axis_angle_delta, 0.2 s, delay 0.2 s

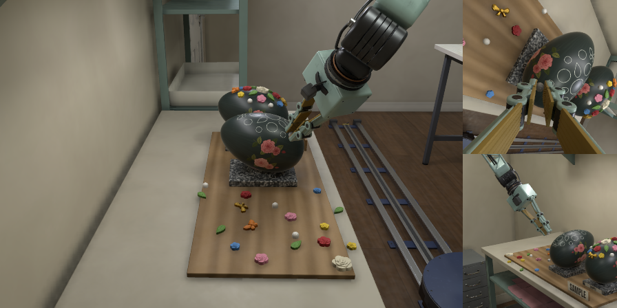R 841 302 1061, 30 -58 -76, 34 -67 65, 13. Base. Camera 965 1257 1446, 4 -90 -43, -100 -4 -1

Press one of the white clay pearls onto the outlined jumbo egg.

position: -1.5 3.4 -4.7; rotation: 0.89 0.46 0.00 17.6; gripper: 1.0
base: 0.0 0.0 0.0
